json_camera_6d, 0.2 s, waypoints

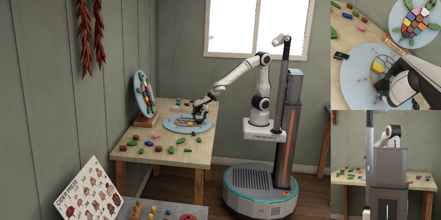R 261 71 2629, 0 94 35, -98 -7 19, 19, tips 22 40 176, 22 95 178, 9 64 89, -14 61 79, -31 60 72. Base. Camera 1032, 1 -94 -35
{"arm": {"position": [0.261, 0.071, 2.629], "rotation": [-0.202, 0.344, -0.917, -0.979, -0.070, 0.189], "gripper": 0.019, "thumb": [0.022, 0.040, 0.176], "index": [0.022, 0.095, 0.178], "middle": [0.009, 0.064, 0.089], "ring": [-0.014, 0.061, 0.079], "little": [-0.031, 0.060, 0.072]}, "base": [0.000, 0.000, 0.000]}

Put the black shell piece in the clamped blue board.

{"arm": {"position": [0.260, 0.071, 2.629], "rotation": [-0.202, 0.344, -0.917, -0.979, -0.070, 0.190], "gripper": 0.018, "thumb": [0.022, 0.038, 0.176], "index": [0.022, 0.096, 0.178], "middle": [0.009, 0.064, 0.089], "ring": [-0.014, 0.061, 0.079], "little": [-0.031, 0.060, 0.072]}, "base": [0.000, 0.000, 0.000]}
